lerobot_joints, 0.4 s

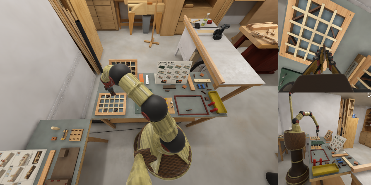R joints -32 44 28 69 0 39 -72, 607 359 962, 0 0 -100, 97 24 0, 7. Torso joints 416. Base. Camera 45 182 1890, 48 -11 -87, -22 -98 0
{"j1.pos": -31.9, "j2.pos": 43.7, "j3.pos": 28.5, "j4.pos": 68.7, "j5.pos": -0.2, "j6.pos": 39.1, "j7.pos": -71.8, "grip.pos": 6, "t1.pos": 416.3, "forward.pos": 0.0, "left.pos": 0.0, "turn_left.pos": 0.0}

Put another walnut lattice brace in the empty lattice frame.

{"j1.pos": -39.0, "j2.pos": 51.9, "j3.pos": 24.8, "j4.pos": 60.1, "j5.pos": 0.5, "j6.pos": 43.4, "j7.pos": -78.2, "grip.pos": 0, "t1.pos": 416.3, "forward.pos": -0.1, "left.pos": 0.0, "turn_left.pos": 0.0}
